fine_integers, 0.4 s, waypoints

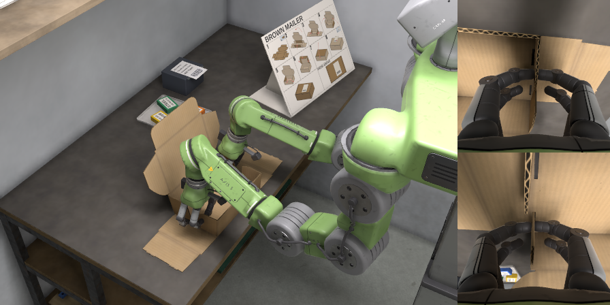R 581 -119 28, 26 0 -97, 1 100 0, 0, tips 18 -9 129, 18 6 131, -18 26 141, -18 -27 140. L 538 108 34, 4 0 -100, 1 100 0, 0, tips 18 9 129, 18 -5 130, -18 -26 140, -18 27 140. Base. Camera -61 969 1202, 38 -65 -66, -86 -50 0
58136,-11859,2827,88,28807,-48,0,1848,-856,12914,1842,612,13133,-1842,2604,14057,-1842,-2698,14033,53779,10755,3442,160,31034,-49,0,1844,933,12937,1842,-503,13031,-1842,-2638,14001,-1842,2706,13995,0,0,0

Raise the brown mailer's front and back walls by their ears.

57580,-11808,1085,89,29327,-42,0,1844,412,12110,1842,-1471,11614,-1842,2636,14066,-1842,-2688,14040,54104,10736,3488,79,28922,-5,0,1842,-401,12173,1842,1486,11531,-1842,-2668,14010,-1842,2674,13942,-8,-6,2
